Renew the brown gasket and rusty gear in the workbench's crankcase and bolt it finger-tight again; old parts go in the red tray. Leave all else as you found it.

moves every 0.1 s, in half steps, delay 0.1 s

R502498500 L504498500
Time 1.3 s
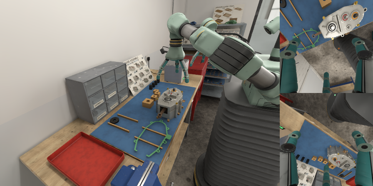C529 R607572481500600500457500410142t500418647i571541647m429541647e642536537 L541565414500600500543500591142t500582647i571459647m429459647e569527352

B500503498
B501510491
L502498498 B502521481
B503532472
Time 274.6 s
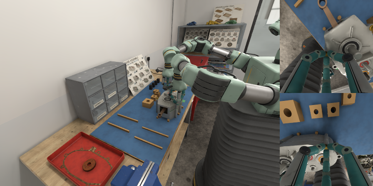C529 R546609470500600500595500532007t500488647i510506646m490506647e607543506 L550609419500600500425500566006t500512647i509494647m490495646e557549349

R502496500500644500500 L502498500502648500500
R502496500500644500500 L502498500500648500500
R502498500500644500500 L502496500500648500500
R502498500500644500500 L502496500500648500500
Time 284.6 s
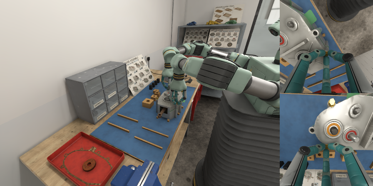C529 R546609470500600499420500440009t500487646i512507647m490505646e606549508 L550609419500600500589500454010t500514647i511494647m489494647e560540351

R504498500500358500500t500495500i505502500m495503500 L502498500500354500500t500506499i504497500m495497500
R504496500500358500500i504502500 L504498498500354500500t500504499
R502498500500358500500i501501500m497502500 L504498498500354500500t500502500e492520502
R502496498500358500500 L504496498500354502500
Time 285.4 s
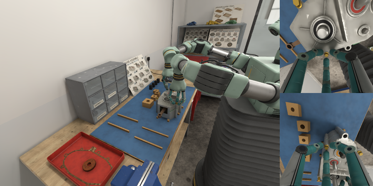C529 R546609470500600500576500435021t500482646i516509647m484509646e607545507 L550609420500600500522500598021t500519647i516491647m484491647e558545349

R504498500500356500500 L502498500500354500500
R502498498500358500500 L502498500500354500500
R502498500500358500500 L502498500498354500500
R502498498500358500500 L504498500500354500500
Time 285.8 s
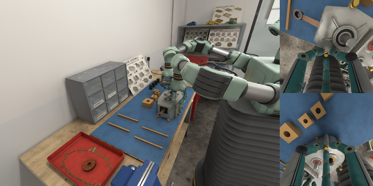C529 R546610470500600500600500503021t500482646i516509647m484509646e607544506 L550609420500600500449499586021t500519647i516491647m484491647e557547349

R504496498500358500500 L502498500500354500500
R504496498498358500500 L504498498500354500500e492530504
R504498500498358500500 L502498498500354500500
R502498500498358500500 L502498498500354500500
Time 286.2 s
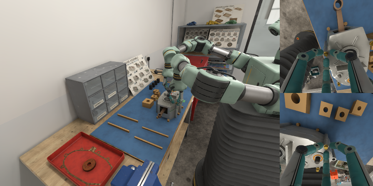C529 R546609470501600500564500577021t500482646i516509647m484509646e607542506 L550609420500600500401500517021t500519647i516491647m484491647e556550349

R502498500500356502500 L502498500500354500500
R502496498500356502500 L502498500500354500500
R504496498500358502500 L504498500500352500500
R504498500500358500500 L504496500500352500500
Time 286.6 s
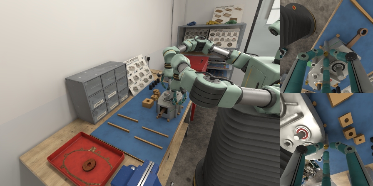C529 R546609470500600500485500599021t500482646i516509647m484509646e607542506 L550609419500600500423500436021t500519647i516491647m484491647e555555349

R502498500500358500500 L504496500500354500500
R502498500500358500500 L502498500500354500500
R502496498498358500500 L502498498500354498500
R502498498500364500500 L502498498500362500500
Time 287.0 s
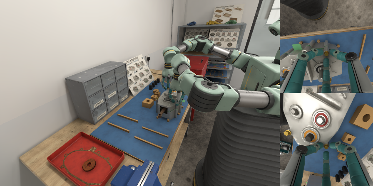C529 R546609470500600500417500555021t500482646i516509647m484509646e607541505 L550609420499600500499500400021t500519647i516491647m484491647e555560350

R502498500500404500500 L502498498500402500500
R502498500500450500500 L502498500
L502498500500484500500
R504498500500498500500
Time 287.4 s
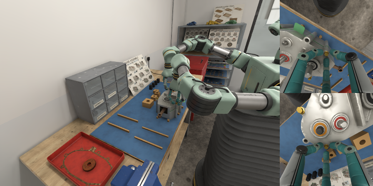C529 R546609470500600500400500505021t500482646i516509647m484509646e607540505 L550609419500600500551500414021t500519647i516491647m484491647e554564351

hold
hold
Rt500504500i497498500m504498500 Lt500495500i496502500m503502500
Rt500505500i496497500 Lt500494500i495503500m504503500
Rt500505500i496497500m504498500 Lt500494500
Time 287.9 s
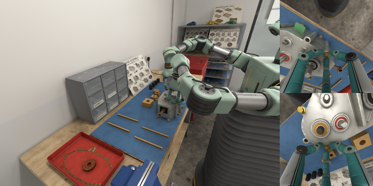C529 R546609470500600500400500505019t500483647i515509647m484509647e607540505 L550609420500600500551500414020t500518647i515491647m484491647e554564351

Rt500505500i496497500m504498500 Lt500494500i495503500m504503500
Rt500505500i495498500m504498500 Lt500499500i495503500m505502500
Rt500501500i499500500m504498500 Li495503500m505502500
Rt500499500m505497500 Lt500500499i499500499m505502500
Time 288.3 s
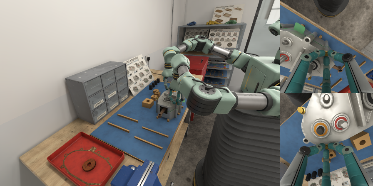C529 R546609470500600500400500505009t500488647i512507647m489506647e607540505 L550609419500600500551500414009t500513648i510494648m489494647e554564351

Rt500504498i495497497m503498498 Lt500494498i495503497m503502498
Rt500508497i490494495m506496496 Lt500491496i491505494m506504495
Rt500507497i491495496m504498496 Lt500492497i492505496m505503496
R502498498500508500500 L502498498500508500500
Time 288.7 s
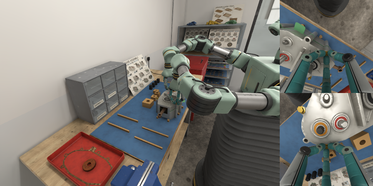C529 R546609470500600500400500505007t500489647i511506647m491505647e607540505 L550609420500600500551500414006t500512647i509494647m491495646e554564351

R502498500500546500500i493495496m505498497 L502498500500548500500
R502498500500592500500 L502498500500596500500
R502496500500628500500 L502498500500632500500
R502496498500642500500 L502498498500646500500
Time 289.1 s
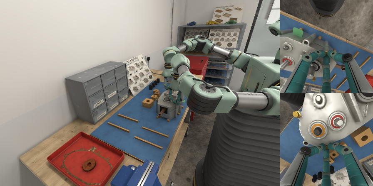C529 R546609470501600500407501536007t500489647i511506647m491505646e607541505 L550609420500600500520500402006t500512647i509494647m491495646e554561350

R502498500500644500500t500507497i492495496m506497497 L502498498500648500500t500493497i492507495m506503497
R502498500502644500500i491494496m507496497 L502498498500648500500t500492496i491507494m507503496e504478498
R502498500502644500500t500508496i491494495 L502498498500648500500i491508494m508504496
R502498498502646500500 L502498500500648500500
